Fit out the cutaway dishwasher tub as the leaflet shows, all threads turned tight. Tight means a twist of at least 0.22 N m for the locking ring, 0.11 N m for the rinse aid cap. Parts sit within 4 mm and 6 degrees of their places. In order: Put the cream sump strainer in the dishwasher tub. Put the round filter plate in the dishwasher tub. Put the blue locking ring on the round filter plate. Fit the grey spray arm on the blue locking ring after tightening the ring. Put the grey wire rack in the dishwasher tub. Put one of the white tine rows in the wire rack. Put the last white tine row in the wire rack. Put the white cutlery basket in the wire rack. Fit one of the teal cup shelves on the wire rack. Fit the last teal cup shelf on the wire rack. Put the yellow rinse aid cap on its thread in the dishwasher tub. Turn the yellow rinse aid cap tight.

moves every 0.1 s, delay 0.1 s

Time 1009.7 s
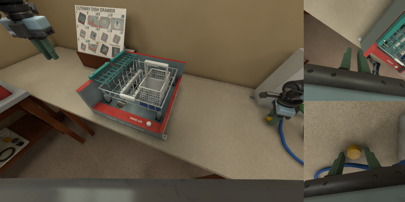C550 R663625318517598488557500582050e637545255 L400553351501600499600499502016e384521279

R501500499510500514500
R500500500505500508500
hold
R500500501500500500500
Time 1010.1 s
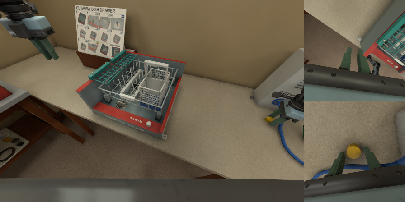C550 R663625318500600500557500582050e640546249 L400553351501600499600499502016e384521279

R500500500
hold
R499501500
R498501501500500500474
R498501501
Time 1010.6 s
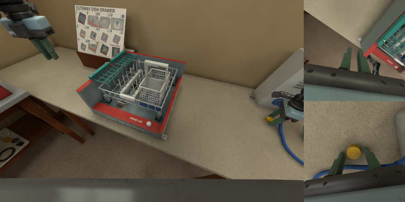C550 R663625318500600500557500582050e640546249 L400553351501600499600500502016e384521279

hold
hold
R499498500
R499488499500499500500
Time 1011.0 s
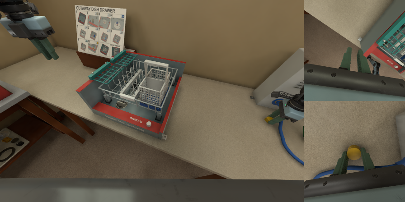C550 R662625318500600500557500582033e640546249 L400553351501600499600500502016e384521279

R496477499500497500500
R482469498500489500500
R465468497500479500500
R452474496500472500500
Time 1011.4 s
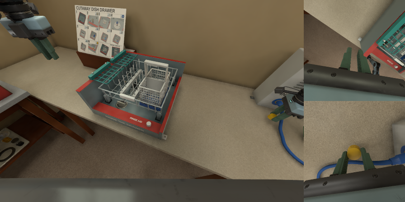C550 R657615318500600500546500589033e641543245 L400553351500600499600500502016e384521279

R444482495499467500500e504492491
R441486495499466500500
R440486496500465500500
R439487496499465501500
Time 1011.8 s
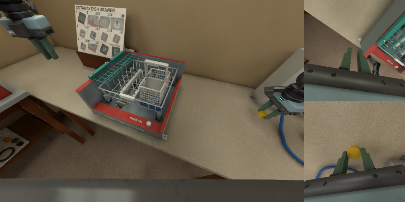C550 R632606316501600500499500600033e643540240 L400552350501600499600500502016e384521279

R439487496499465501500
R440487496499466500500
R440487495500466500500e493491521
R440486495500465500500e490489524
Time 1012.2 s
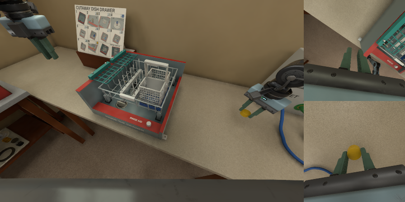C550 R606600314501600500448500585033e641538245 L400552350500600499600500502016e384521279

R440486496500465500500e486489528
R440487496499466500500e483490532
R440487495499466501500e480490533
R440486495500465501500e476488534
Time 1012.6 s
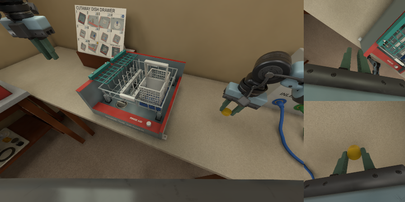C550 R583595313501600500415501553033e635534257 L400553350500600499600500502016e384521279

R440486496500465500500e470486537
R440486496500466500500e466486537
R440486496500466501500
R440486495500466501500
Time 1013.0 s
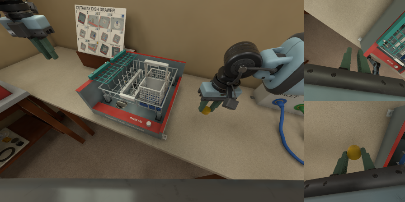C550 R556589311501600500400501502033e623528273 L400552350500600499600500502016e384521279

R440486495500466500500
R440486496500466500500e452488529
R441487496500466500500
R441489495500465500500
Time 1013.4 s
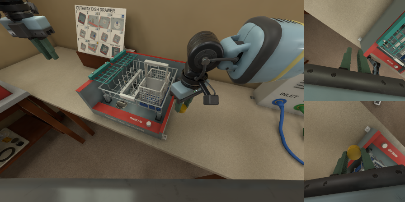C550 R527582309501600500416500446033e603524287 L400553350500600499600500502016e384521279

R441495495500465500500
R445508496500468501500e448505516
R453522497500473501500e456511512
R471537498501483501500
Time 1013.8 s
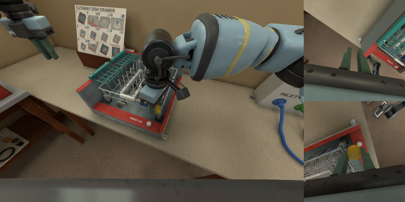C550 R502583307501600499453500412033e580523296 L400553350500600499600500502016e384521279

R489546499501493500500
R498540500
R500527501
R501514501
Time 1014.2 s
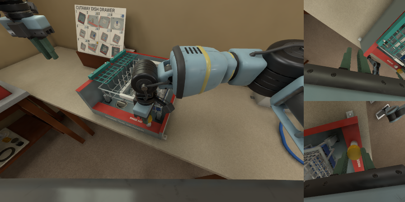C550 R496599306501600500463500407033e572532299 L400552350500600499600500502016e384521279

hold
R501500500
hold
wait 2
R500505499500500501500
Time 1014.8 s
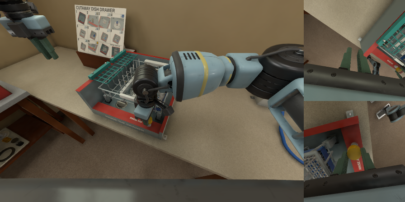C550 R496602306501600500463500407033e572535299 L400552350501600499600500502016e384521279

R501510499
R501511499
R501509499
R500508500
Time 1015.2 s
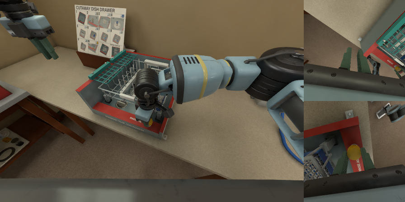C550 R497605306500600500463500407033e572537300 L400552350501600499600500502016e384521279

R500506500500502500500
R500503500500510500500
R500501500500518500500
R500500500500524500500e499498500
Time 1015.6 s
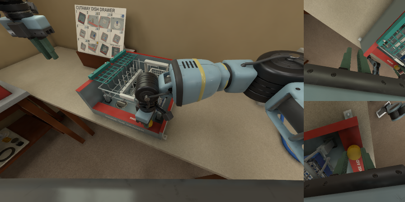C550 R497607306500600500457500410033e572538300 L400552350501600499600500502016e384521279

R500500500500525500500
R500500500500515500500
hold
hold
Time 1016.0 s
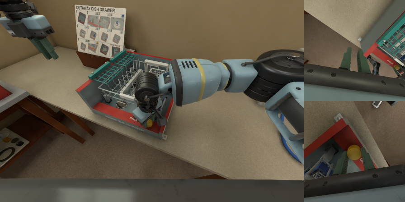C550 R497607306500600501431500427033e572537300 L400552350501600499600499502016e384521279

R500500500500500500500
hold
R500502500
R500504500
R500505500500500499500
hold
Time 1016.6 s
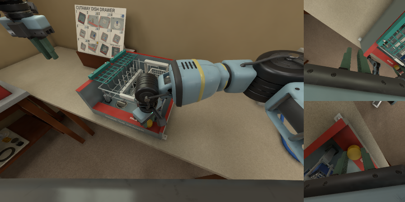C550 R497608306500600501431500428033e572538300 L400552350501600499600500502016e384521279

R500503499500513500500
R500503500500536500500e498498500
R500503500499551499500
R500502499499556500500
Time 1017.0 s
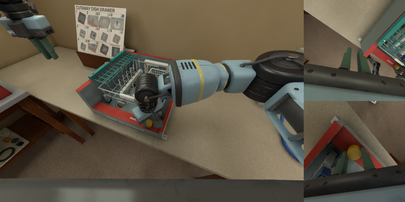C550 R497608306500600501415501447033e572538300 L400553350500600499600500502016e384521279

R500502499499558500500
R499502499499558500500
R499502499499558500500e499498500
R499501499499558500500
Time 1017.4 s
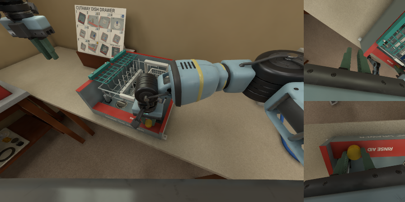C550 R497609306501600500404501530033e571538300 L400553350500600499600500502016e384521279

R499501499499558501500
R498501499499558501500
R498501500499558501500e499498500
R498501500499557501500
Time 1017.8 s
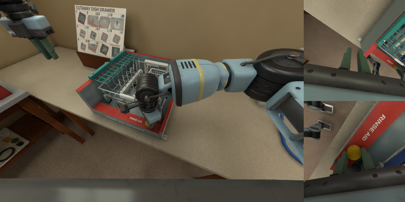C550 R497609306501600499462501592033e572537300 L400553350500600499600500502016e384521279

R498500500499558501500
R498500500499558501500
R498500501499545501500
R498500501499522501500
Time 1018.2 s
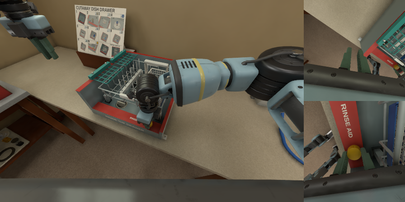C550 R497609306500600499535500594033e572536300 L400552350500600499600500502016e384521279

hold
hold
R498500501499500501511
hold
